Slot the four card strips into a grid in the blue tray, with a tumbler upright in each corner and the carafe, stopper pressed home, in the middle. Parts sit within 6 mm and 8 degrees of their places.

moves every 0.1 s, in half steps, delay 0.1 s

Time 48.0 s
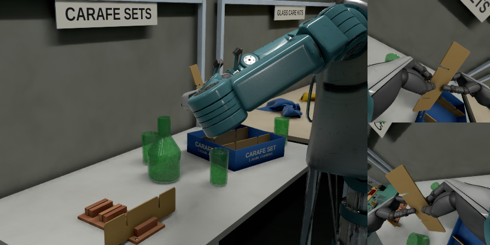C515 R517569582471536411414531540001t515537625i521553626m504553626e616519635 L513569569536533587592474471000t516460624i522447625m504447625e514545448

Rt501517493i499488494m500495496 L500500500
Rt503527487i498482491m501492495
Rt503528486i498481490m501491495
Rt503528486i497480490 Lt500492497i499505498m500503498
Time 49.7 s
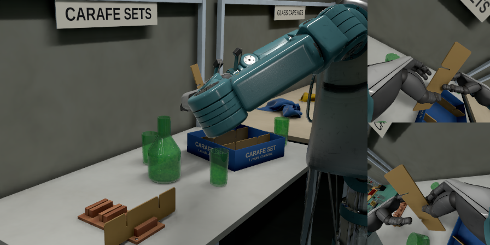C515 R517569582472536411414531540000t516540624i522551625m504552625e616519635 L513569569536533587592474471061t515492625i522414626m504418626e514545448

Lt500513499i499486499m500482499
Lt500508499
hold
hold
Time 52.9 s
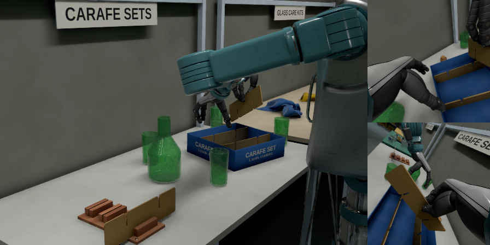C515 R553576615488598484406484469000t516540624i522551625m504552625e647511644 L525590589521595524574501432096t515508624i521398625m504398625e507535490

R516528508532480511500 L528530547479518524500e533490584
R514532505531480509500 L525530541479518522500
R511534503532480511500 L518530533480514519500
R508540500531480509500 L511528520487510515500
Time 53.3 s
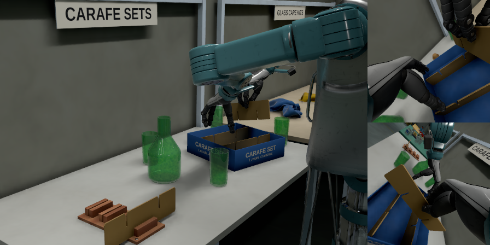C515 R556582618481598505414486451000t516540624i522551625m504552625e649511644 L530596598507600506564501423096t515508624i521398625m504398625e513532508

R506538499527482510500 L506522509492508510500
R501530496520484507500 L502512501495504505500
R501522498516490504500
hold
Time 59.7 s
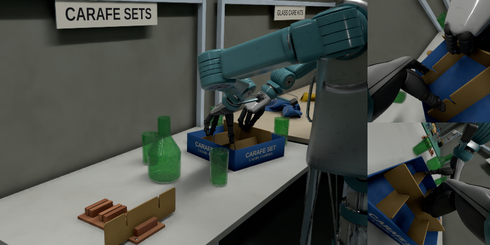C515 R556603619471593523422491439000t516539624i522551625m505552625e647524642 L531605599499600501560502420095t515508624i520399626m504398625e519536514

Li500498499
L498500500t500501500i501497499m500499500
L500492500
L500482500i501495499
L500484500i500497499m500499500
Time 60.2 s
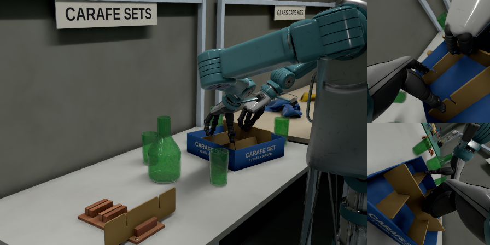C515 R556603619471593523422491439000t516540624i522551625m505552625e647524643 L531603599499600501560501420096t515509624i521398626m504398625e518535514

hold
hold
Li500501500
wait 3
Rt502527487i497481491 L500498502
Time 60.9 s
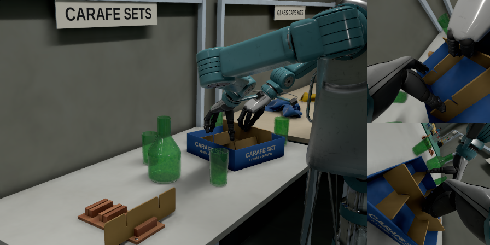C515 R556603619471593523422491439000t516540624i522551625m505552625e647524643 L531602599499600501560501420096t515509624i521397625m504397625e518535514

hold
hold
hold
L500490500498500492500t500494501i500507501m500505500
L502482500499498486500t500488501i500513501m500511500
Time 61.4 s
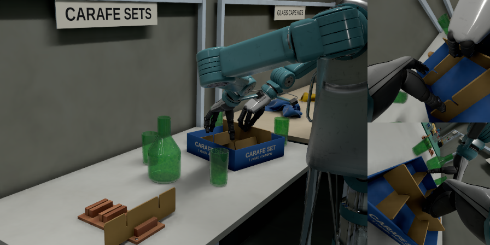C515 R556603619471593523422491438000t515540624i521551626m505552625e647524643 L531602599499600501560501420096t515509624i521397625m504397625e518535514

L508482500498498482500t500488500i500513500m500512500
L519488502498498482500t500491500i500510500m500512500
L523494502498498484500t500492500i500510500m500512500
L523498502498498484500t500489500i500511500m500512500
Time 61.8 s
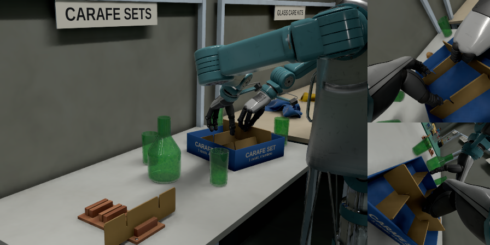C515 R556603619471593523422491438000t515540624i521551626m505552625e647524643 L534599600512599500561492421069t515496625i521412626m504411625e517534513

L523500501498498484500i500511500m500512500
L523498501499498486500t500492500i500511500m500512500
Rt501527487m499490494 L523498501499498486500t500491500i500513500m500512500
L523500501499498486500t500491500i500512500m500512500
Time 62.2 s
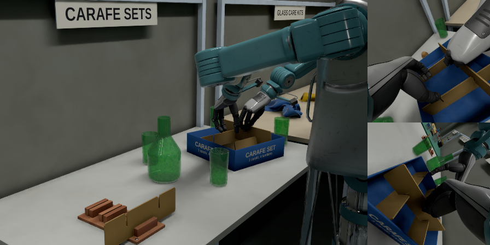C515 R556603619471593523422491438000t515540624i521551626m505552625e647524643 L539598600523597499561485422044t515485625i521426626m504426626e518535513

L523504501499498486500t500490500i500507500m500506500
L520506499499500488500t500492500e502502501
L516512498498500492500t500492498i500507498m500504499
L511516495499500494500t500497500i500502500m500502500
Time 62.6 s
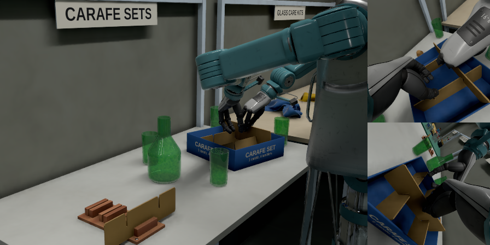C515 R556603619471593523422491438000t514540624i520551626m503552625e647524643 L544599600531595498560479423026t515476625i521435626m504434626e518536513

L509520494t500496499i500503499m500501499
L505518495t501489497i500506498m500503499
Lt500498500i500498500m500501500
Lt500497499i500501500m500501500
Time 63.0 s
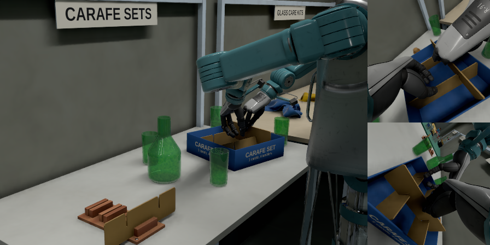C515 R556603619471593523422491438000t514540624i520551626m503552625e647524642 L546603599534594497559477423012t516467623i521442624m504437625e519538513

Lt499504502i500495502m500499501
L500500500
L500502500
L501512498502498501500t500501500i500499500
Rt501527488m502489494 L503522497
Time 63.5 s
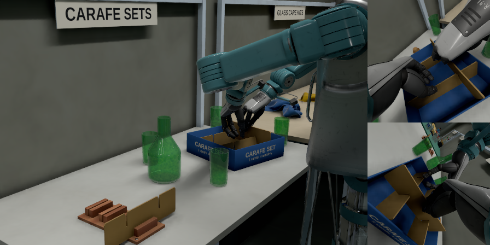C515 R556603619471593523422491438000t514540624i520551626m503552625e647524642 L546603599534594498559477423017t515469625i521437626m504437625e519538513

L503524495
L505524495
L505524495
L503520495
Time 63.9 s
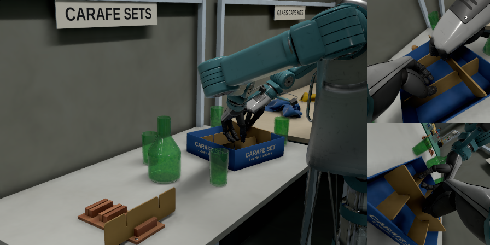C515 R556603619471593523422491438000t513539624i520551625m502552625e647524642 L547608598533594499560478423018t515470624i521437626m504437625e520541512

L501512498
hold
hold
hold
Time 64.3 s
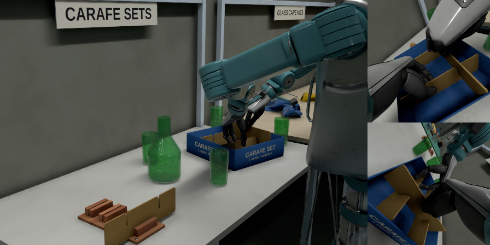C515 R556603619471593523422491438000t513539624i520551625m502552625e647524642 L547610597533594499560478423018t515470624i521437626m504437625e521542512

Lt500495500i500506500m500505500
hold
Rt500527487 Lt500495500i500506500m500506500
Lt500496500i500506500m500506500
Lt500496500i500506500m500506500
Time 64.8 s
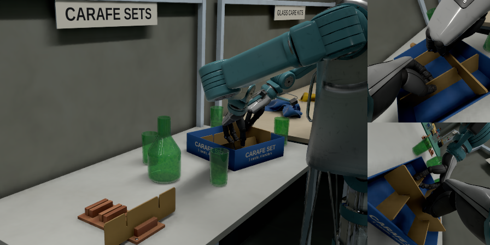C515 R556603619471593523422491438000t513539624i520551625m502552625e647524642 L547610597533594499560478423007t515465624i521443626m504442626e521542512

Lt500496500i500506500m500506500
Lt500496500
Lt500498499i500503499m500501499
Lt500493497i499506497m500502498
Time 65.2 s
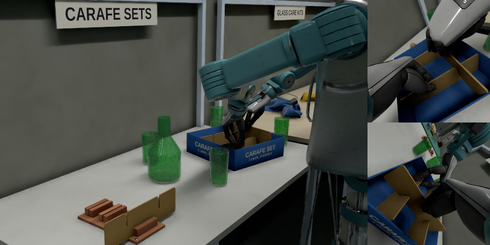C515 R556603619471593523422491438000t513539624i520551625m502552625e647524642 L547610597533594499560478423000t515463625i521447626m504447626e521542512

Lt501489495i499508496m500503497
Lt501488496m500504498
hold
L500500498503500503500
L501500498508500506500
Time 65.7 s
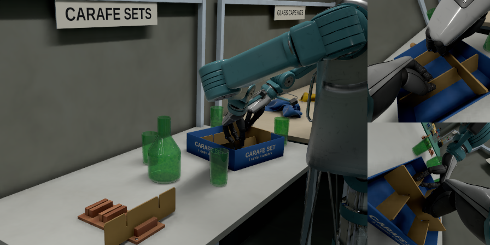C515 R556603619471593523422491438000t513539624i520551625m502552625e647524642 L547610597533594499560478423000t515461624i521448625m504448625e521543512

Rt500527487i499480490m503488493 L501500496510500508500i499508497
L501498496510500508500
L503500497510498508500e496502491
L503500497510498508500
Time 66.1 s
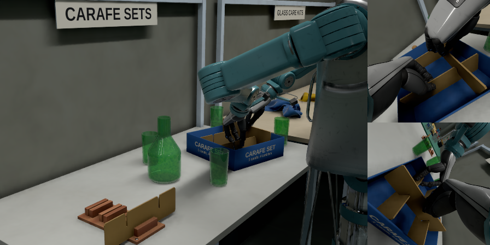C515 R556603619471593523422491438000t513540624i520551625m502552625e647524642 L547610597528596505561486422000t515461624i521448625m504447625e520544510

L503498497510500508500
L503500495510500508500
L501500496513500509500
L503500497513500509500
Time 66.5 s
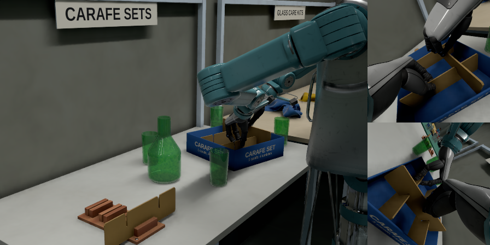C515 R556603619471593523422491438000t513539624i520551625m502552625e647524642 L548610597522597512562496422000t515461624i521448625m504448625e519545508

L503500497510498508500
L503500497508498508500
L501498498508500506500
hold
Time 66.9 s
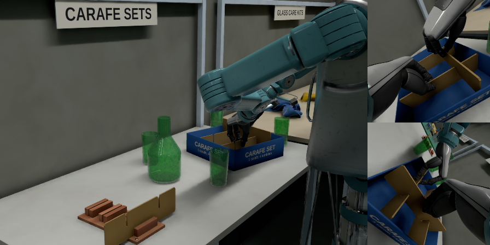C515 R556603619471593523422491438000t513539624i520551625m502552625e647524642 L548610596515597521563507422000t515461624i520448625m504448625e520548505

hold
Rt499527487
hold
R500502500 L500502500
R502506501499500502500
R502510501497500503500 L500502500
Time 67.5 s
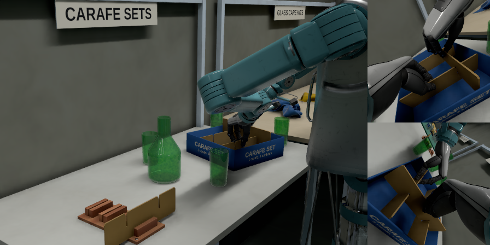C515 R556603619471593523422491438000t513539624i520551625m502552625e647524642 L548610596515596522562508422000t515461624i520448625m504448625e520548505

R500514502
R500516502
R500520502500500500500
R501524504
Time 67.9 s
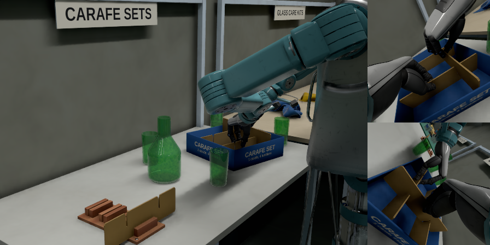C515 R556604618469593521422488439000t512539624i520550625m502552624e647525642 L548610596515596522562508422000t515461624i520448626m504448625e520549505

R503528503t506528487m503491496
R503532503
R499502502500500500500 L499502502
R500502502500500498500
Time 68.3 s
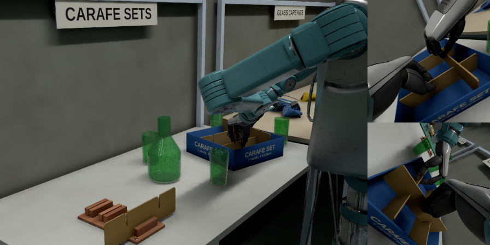C515 R556604618468592522422487438000t513540624i520550625m504552625e648526642 L548610596515596522562508422000t515461624i520448626m504447625e520549505

R499504502
hold
hold
hold
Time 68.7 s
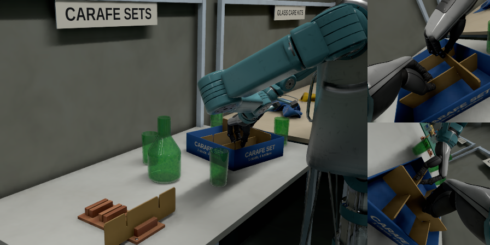C515 R556604619468592521422488438000t514539624i520551625m505552625e648525642 L548610596515596522562508422000t515461624i520448626m504448625e520549505

R502504501498502499500
R503502503496502499500 L500500500500502502500
R503500505494502499500 L498500500502502501500
R503498505492502500500 L499502502502502501500
R503498503492502500500 L499502502502504501500
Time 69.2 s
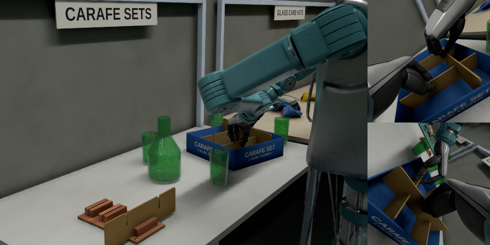C515 R556604619469593519422486440000t514540624i520551625m505552625e648524642 L548610596515596523562509422000t515461624i520448626m504448625e520549504

R501498504
R500498502498500500500
hold
hold
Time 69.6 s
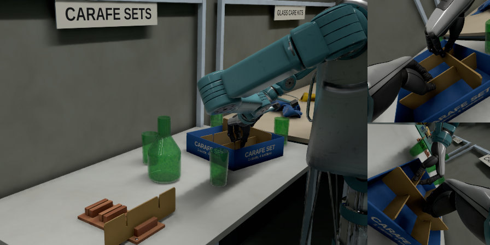C515 R556603619468594516421483441000t514540624i520551625m505552625e647522643 L548610597514596523560510421000t515461624i520448626m504448625e520549504

Lt499490496
R502504501
R502508501
R502510501
R504512501
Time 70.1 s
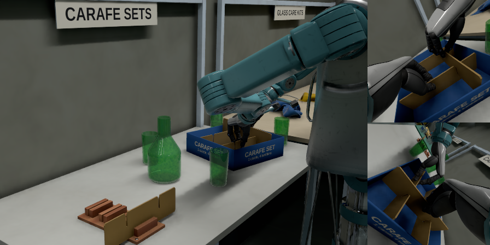C515 R556604619468593516421483441000t514540624i520551625m505552625e647522643 L548610597514596523560510421000t515461624i520448626m504448625e520549504

R507516502
R507518504
R505520505
R505524503
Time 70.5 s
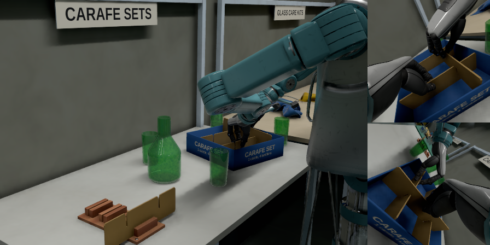C515 R557604619467593516422482440000t514540624i520551625m505552625e647523643 L548610596514596523560510421000t515461624i520448626m504448625e520549504

R503528503
R503530503
R503532503
R503536503
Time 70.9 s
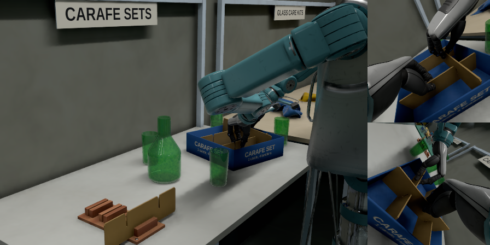C515 R556605619467593516422482440000t514540624i520551625m505552625e647524642 L548610596514596523560510421000t515461624i520448626m504448625e520549504

R499502502500500500500
R501502504499500496500
hold
hold
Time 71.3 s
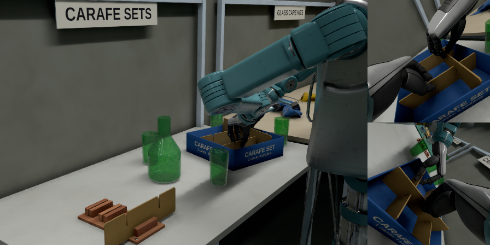C515 R556605619467593516422482440000t514540624i520551625m505552625e647523643 L548610597514596523560510421000t515461624i520448626m504448625e520549504

hold
hold
R502504501 L499502502500502500500
R502502501 L497502503500504500500t501483493i499513494m501505497
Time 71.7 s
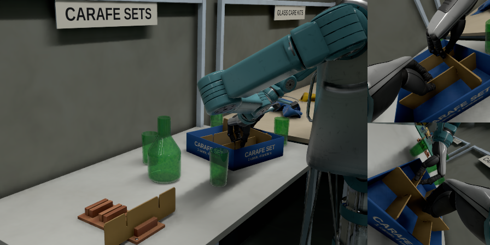C515 R557604619467593516422483440000t514540624i520551625m505552625e647523643 L548610597514596523560510421000t515461624i520448626m504448625e520549504

L497504503t502474488i499519491m501509495
R502500501 L498506500t502473488i499519491
L498508500t502473487m500508496
R503500503500500498500 L498510500i499519491
